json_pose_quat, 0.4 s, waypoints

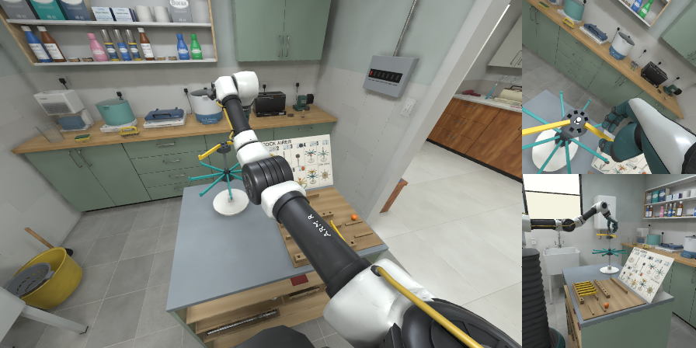R 717 -237 392, -1 7 -100, 98 -17 -2, 17, tips 15 31 125, 24 62 125, 7 63 125, -10 41 62, -22 39 56. Base. Camera 73 -40 692, 72 -34 -60, -43 -90 0
{"arm": {"position": [0.717, -0.237, 0.392], "rotation": [0.027, -0.766, -0.642, -0.018], "gripper": 0.017, "thumb": [0.015, 0.031, 0.125], "index": [0.024, 0.062, 0.125], "middle": [0.007, 0.063, 0.125], "ring": [-0.010, 0.041, 0.062], "little": [-0.022, 0.039, 0.056]}, "base": [0.000, 0.000, 0.000]}

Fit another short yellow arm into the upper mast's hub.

{"arm": {"position": [0.652, -0.293, 0.385], "rotation": [0.030, -0.850, -0.524, -0.048], "thumb": [0.015, 0.030, 0.124], "middle": [0.007, 0.063, 0.124], "ring": [-0.010, 0.041, 0.064], "little": [-0.022, 0.039, 0.059]}}
